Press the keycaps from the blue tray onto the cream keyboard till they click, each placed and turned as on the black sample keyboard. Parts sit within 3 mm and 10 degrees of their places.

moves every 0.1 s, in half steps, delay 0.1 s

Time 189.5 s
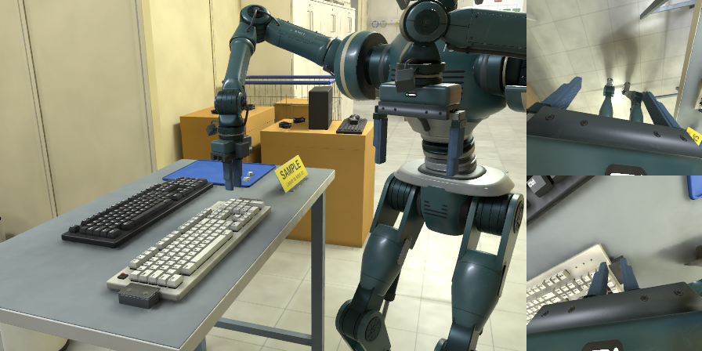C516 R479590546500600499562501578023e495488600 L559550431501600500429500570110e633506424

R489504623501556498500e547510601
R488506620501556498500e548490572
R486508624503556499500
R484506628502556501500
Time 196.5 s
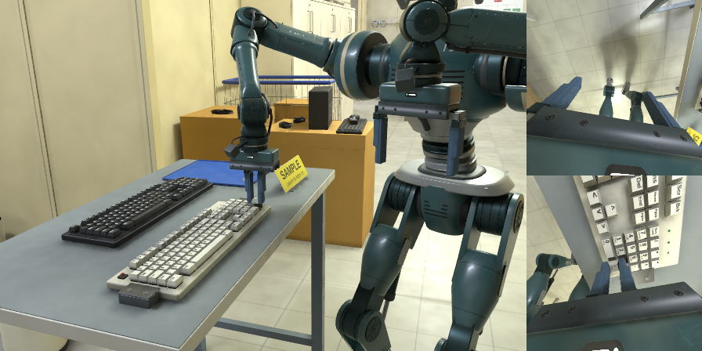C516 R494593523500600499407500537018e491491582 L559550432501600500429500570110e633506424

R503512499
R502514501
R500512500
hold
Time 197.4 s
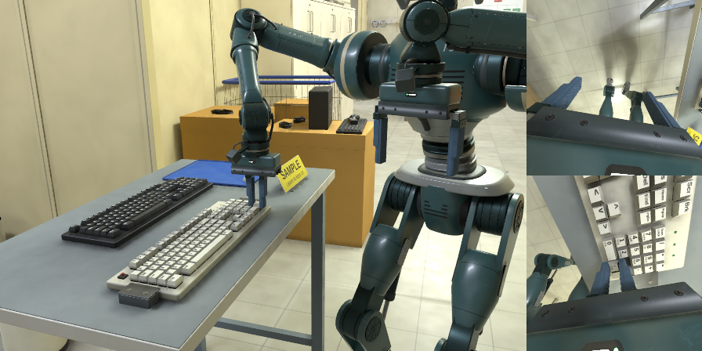C516 R495596523500600499407500536018e491492580 L559550432501600500429500570110e633506424

R500500500500500500504
hold
hold
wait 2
R500490500
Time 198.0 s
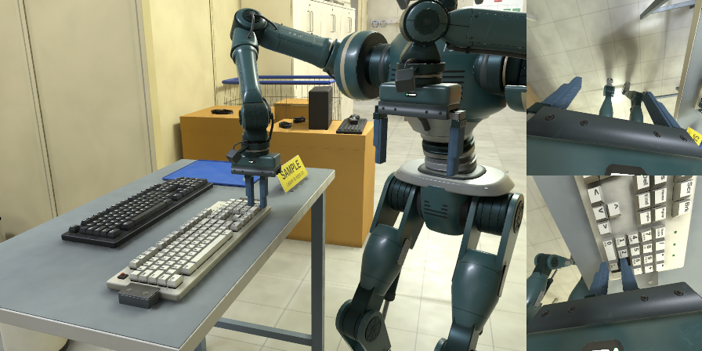C516 R495596523500600499407500536022e491492580 L559550432501600500429500570110e633506424

R500482500500500500479
R500486500
hold
hold
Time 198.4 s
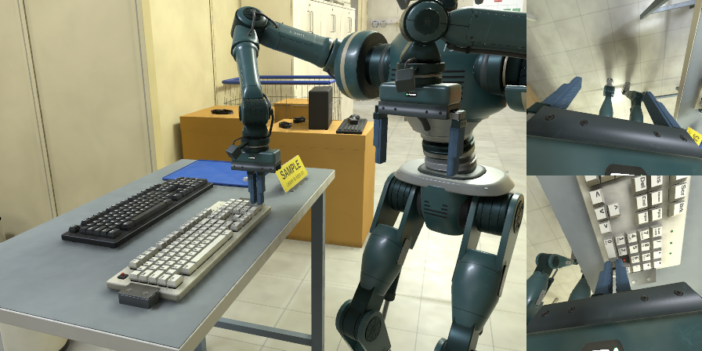C516 R495594523500600499407500536003e492491581 L559550432501600500429500570110e633506424

hold
R502508501
R500518500
R500524500
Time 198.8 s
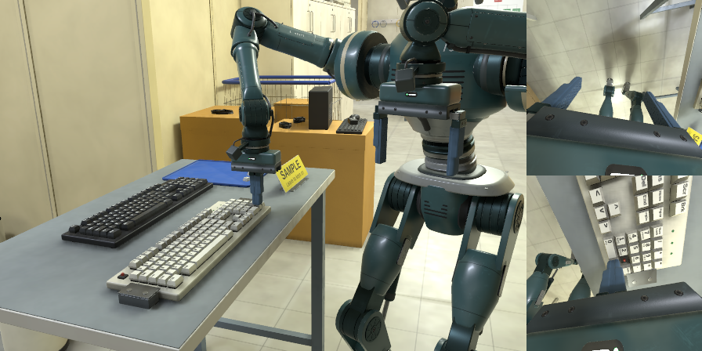C516 R495595523500600499407500536000e491491581 L559550432501600500429500570110e633506424

R500528500
R500530500501500498500
hold
R499530502501500498500
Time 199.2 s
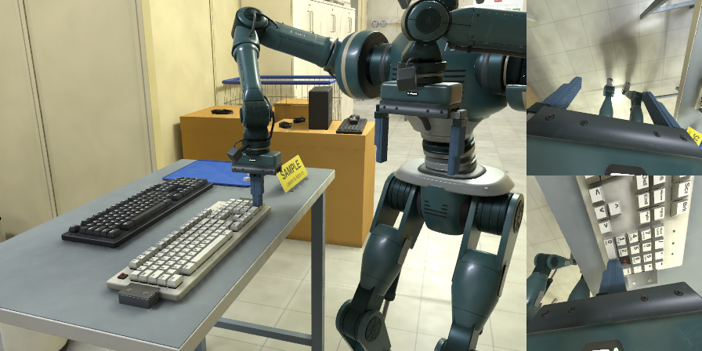C516 R495595523499600499407500536000e491491580 L560550432500600500429500570110e633505424

hold
hold
R498504499
R497480503501500498523
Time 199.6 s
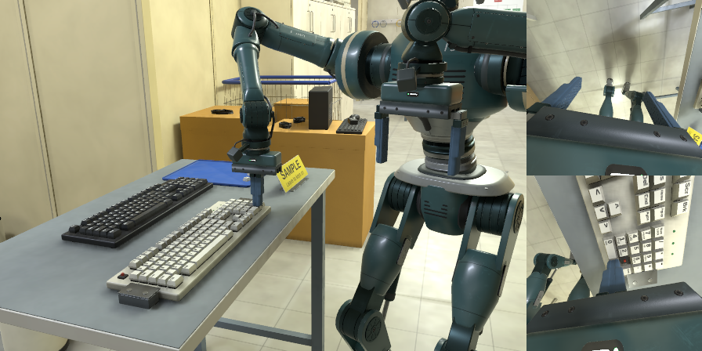C516 R495595523499600499407500536000e491491580 L560550432500600500429500570110e633506424

R486472523500502500500e503494545
R478478549498506499500
R467490580498510499500
R464496600500512500500
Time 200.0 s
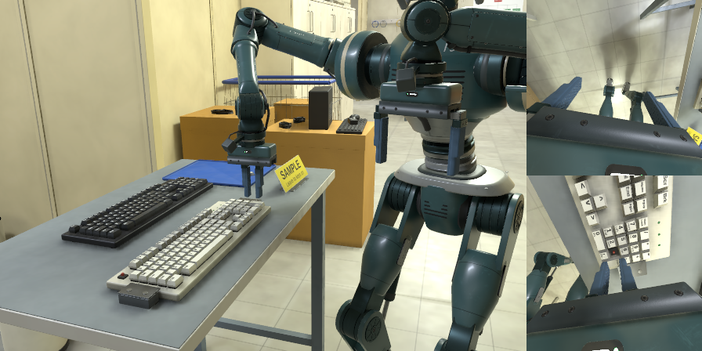C516 R490591532500600499408500539023e492491593 L559550432501600500429500570110e633506424

R468500616500514500500
R473502619500514500500
R484504591502510501500
R494504558503506499500e530554570
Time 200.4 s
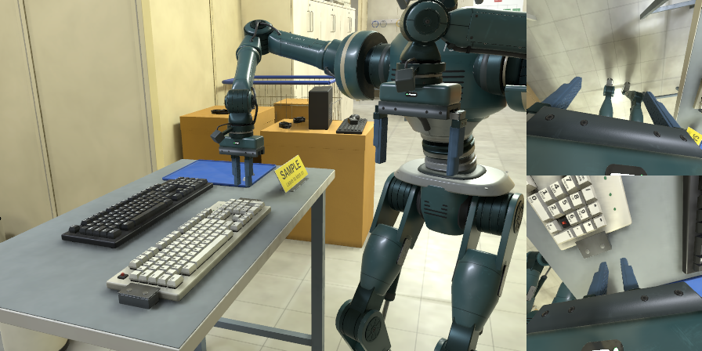C516 R485591553500600498412501547023e498497615 L559550432501600500429500570110e633506424

R497504540503504499500e527560556
R496504535502504501500e524538542
R496504535e518490520
R496502537502504501500
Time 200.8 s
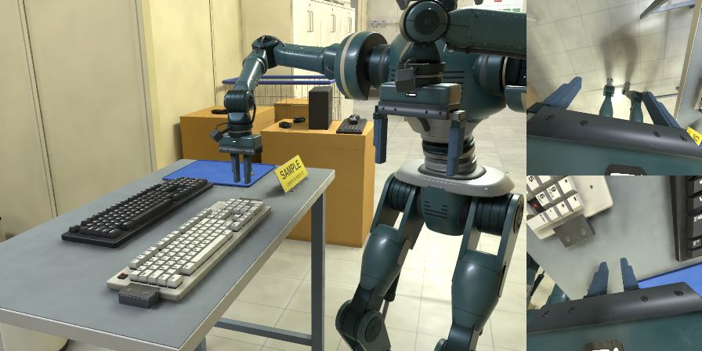C516 R483591562500600499413500550023e504508628 L559550432501600500429500570110e633506424

R496504548e514426493
R495506580500508500500e529402492
R495508612500512500500e543402500
R500510621500516500500
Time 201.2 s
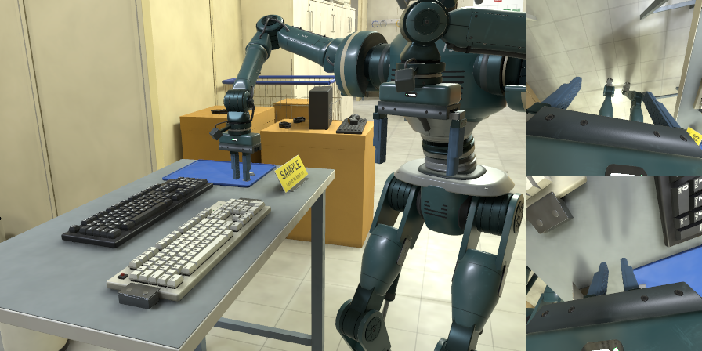C516 R482593575500600499416500554023e508494628 L559550431501600500429500570110e633506424

R507514609500514500500
R510516586500510500500
R511514563502506501500
R507510540502504501500
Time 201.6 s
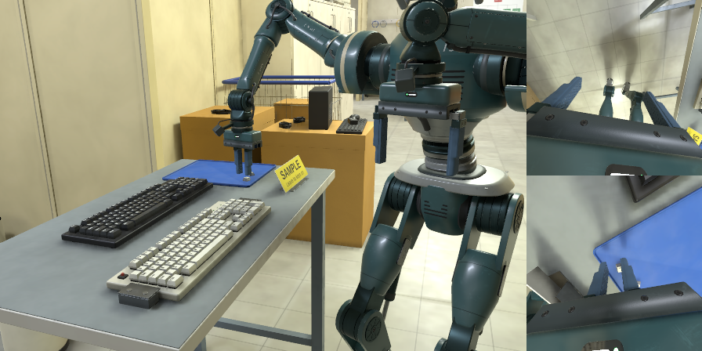C516 R484595596500600499421500561023e516482629 L559550432501600500429500570110e633506424

R507506520
R503504508
hold
hold
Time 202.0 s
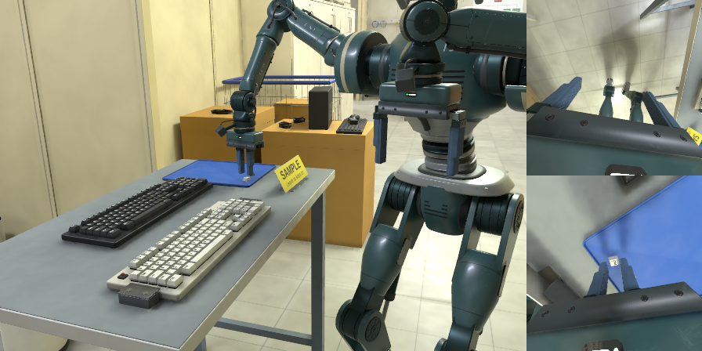C516 R485597600499600499421500562023e517481630 L559550432501600500429500570110e633506424

R500500500
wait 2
R502510501
R504518502
R504522502
R501522498
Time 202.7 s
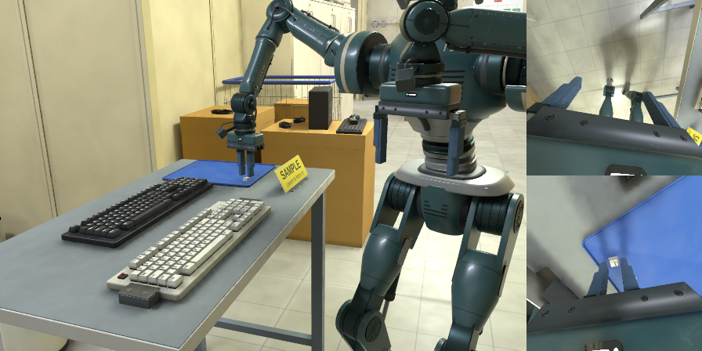C516 R485599600499600499422500562023e516483630 L559550432501600500429500570110e633506424

R501516498
R500508500
hold
R500502500
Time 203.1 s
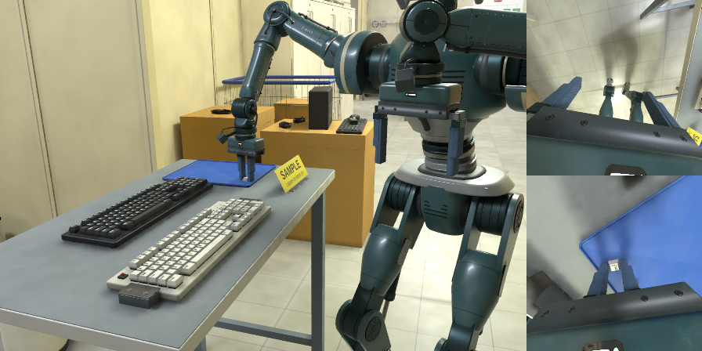C516 R485602600499600499422500562023e515484629 L559550432501600500429500570110e633506424

R500502500500500500491
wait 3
R500500500500500500496
hold
hold
R500484500
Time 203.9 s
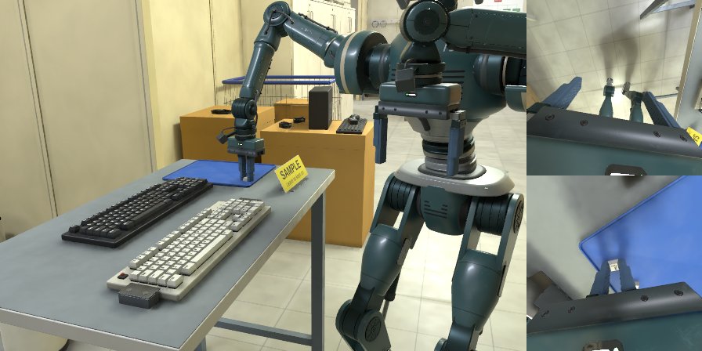C516 R485602600499600499422500562018e514484630 L559550432501600500429500570110e633506424

R500468496500498500500
R501462477500484500500
R502468453500464500500
R502476425501444498500
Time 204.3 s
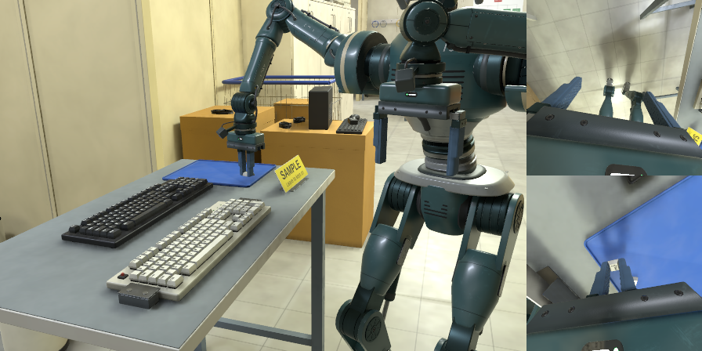C516 R485596597499600499417500556018e517481629 L559550432501600500429500570110e633506424

R504478400501428498500
R506482384498418499500
R507486382498418499500
R505492409498436499500
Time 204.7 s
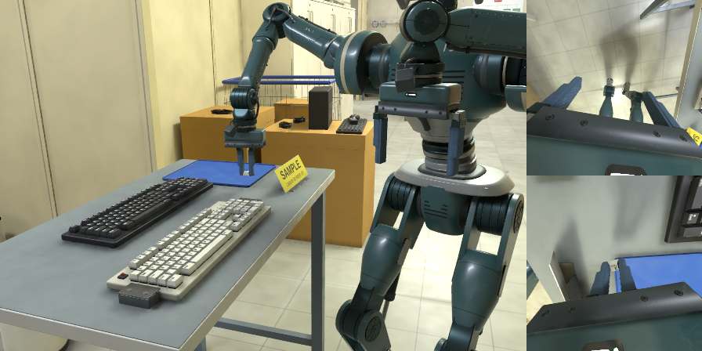C516 R487591575500600500400500505018e510492629 L559550431501600500429500570110e633506424

R503496441500458500500
R500496457499470502500e481554499
R501498460497474501500e484556498
R501498461498474499500e483548489
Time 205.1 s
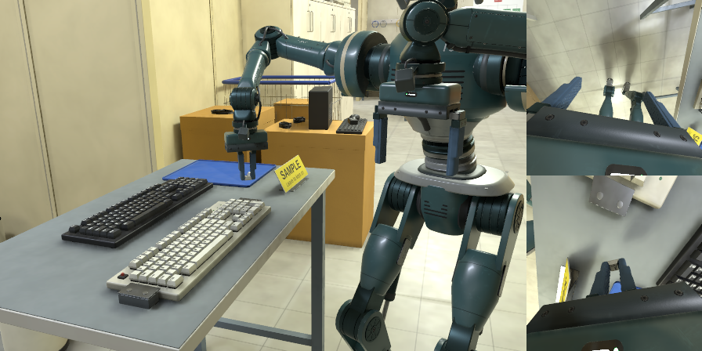C516 R487590564500600500403500476018e506503629 L559550432501600500429500570110e633505424

R500498463500474500500e478510474
R502498449500464500500
R501496425499448502500
R505500409497438501500
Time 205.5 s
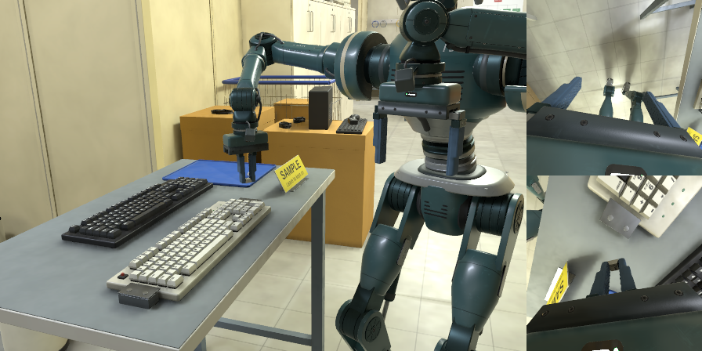C516 R487590555500600500410500456018e501504622 L559550432501600500429500570110e633506424

R503504402498432499500
R504506400498430499500
R505510414498440499500
R503512434497454501500
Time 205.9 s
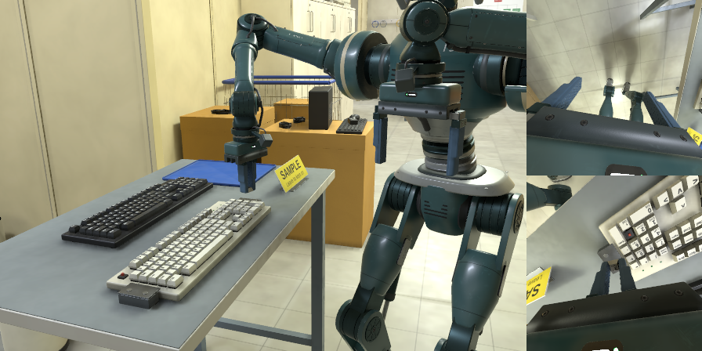C516 R489591533500600500445500416018e492493592 L559550431501600500429500570110e633506424

R500510459497470501500
R498508478497482501500
R499504491500492500500
hold
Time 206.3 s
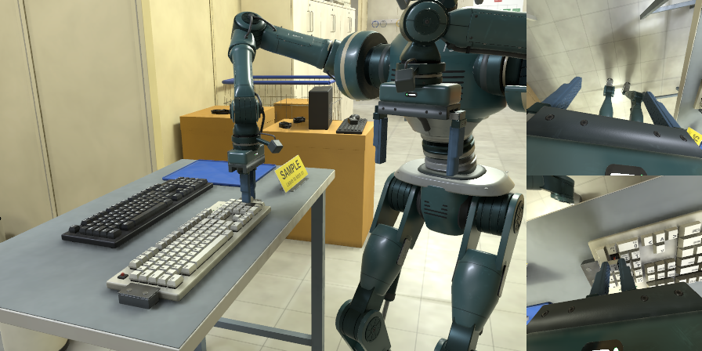C516 R490593525500600499463499407018e491494586 L559550432501600500429500570110e633506424

R500500500
hold
hold
R503504499500498500500
R505506498
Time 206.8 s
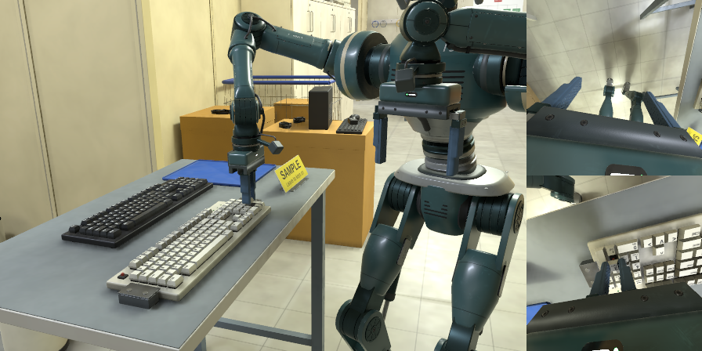C516 R490593525500600499463499407018e491494585 L559550432501600500429500570110e633506424

R504506500
R502506501
hold
hold
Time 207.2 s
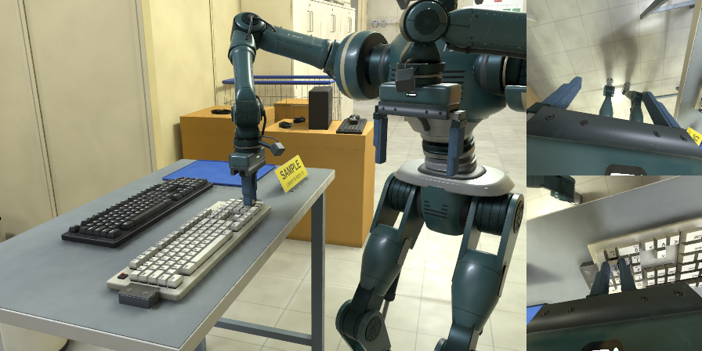C516 R490594525500600499464499407018e491494585 L559550432501600500429500570110e633506424

hold
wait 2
R500500500500500500510
R500500500500500500504
hold
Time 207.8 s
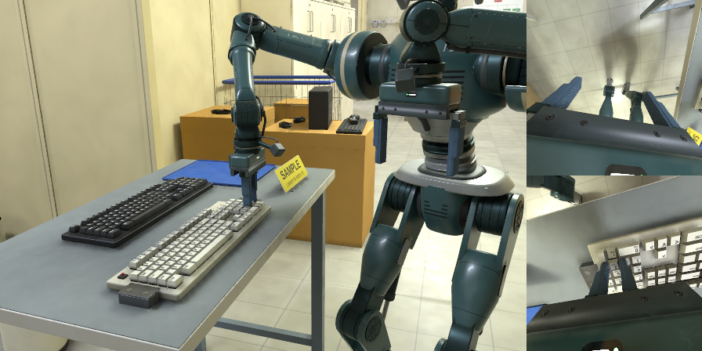C516 R490595525500600499464499407022e490494585 L559550432501600500429500570110e633506424

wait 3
R501496498
R501492498500500500479
R501492498
hold
